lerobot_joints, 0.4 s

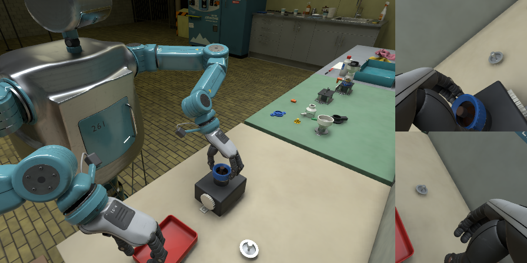R joints 89 69 -76 123 -113 68 -138, 485 -268 1031, 0 0 -100, 97 25 0, 30, tips 15 24 125, 21 69 126, 4 69 126. L joints 99 31 -102 113 49 -75 88, 505 81 955, 0 -1 -100, -100 6 0, 51, tips 15 -13 124, 22 -80 125, 4 -78 125. Torso joints 305. Base. Camera 682 -417 1450, -39 73 -55, 88 47 0
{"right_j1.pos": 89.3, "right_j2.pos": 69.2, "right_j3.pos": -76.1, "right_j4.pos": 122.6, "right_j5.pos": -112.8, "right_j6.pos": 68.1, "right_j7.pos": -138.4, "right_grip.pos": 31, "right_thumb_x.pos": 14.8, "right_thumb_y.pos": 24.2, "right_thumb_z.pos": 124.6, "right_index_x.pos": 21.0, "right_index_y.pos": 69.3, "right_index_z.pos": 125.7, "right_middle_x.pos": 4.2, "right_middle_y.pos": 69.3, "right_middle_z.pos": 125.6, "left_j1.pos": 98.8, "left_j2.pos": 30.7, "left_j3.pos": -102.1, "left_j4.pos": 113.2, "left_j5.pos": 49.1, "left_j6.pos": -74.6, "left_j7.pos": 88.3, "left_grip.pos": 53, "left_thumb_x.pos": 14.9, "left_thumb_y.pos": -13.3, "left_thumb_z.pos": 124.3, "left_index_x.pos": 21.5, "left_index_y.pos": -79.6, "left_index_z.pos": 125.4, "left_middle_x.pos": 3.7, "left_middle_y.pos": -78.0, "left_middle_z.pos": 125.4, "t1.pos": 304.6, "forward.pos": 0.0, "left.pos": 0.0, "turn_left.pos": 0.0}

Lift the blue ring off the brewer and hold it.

{"right_j1.pos": 89.4, "right_j2.pos": 69.3, "right_j3.pos": -76.0, "right_j4.pos": 122.5, "right_j5.pos": -112.6, "right_j6.pos": 68.1, "right_j7.pos": -138.6, "right_grip.pos": 31, "right_thumb_x.pos": 14.3, "right_thumb_y.pos": 24.4, "right_thumb_z.pos": 124.3, "right_index_x.pos": 21.0, "right_index_y.pos": 69.5, "right_index_z.pos": 125.7, "right_middle_x.pos": 4.2, "right_middle_y.pos": 68.7, "right_middle_z.pos": 125.2, "left_j1.pos": 98.0, "left_j2.pos": 13.3, "left_j3.pos": -100.2, "left_j4.pos": 97.1, "left_j5.pos": 61.7, "left_j6.pos": -104.5, "left_j7.pos": 130.6, "left_grip.pos": 36, "left_thumb_x.pos": 18.3, "left_thumb_y.pos": -43.1, "left_thumb_z.pos": 118.3, "left_index_x.pos": 20.5, "left_index_y.pos": -59.6, "left_index_z.pos": 121.4, "left_middle_x.pos": 3.8, "left_middle_y.pos": -68.1, "left_middle_z.pos": 123.4, "t1.pos": 303.8, "forward.pos": 0.0, "left.pos": 0.0, "turn_left.pos": 0.0}
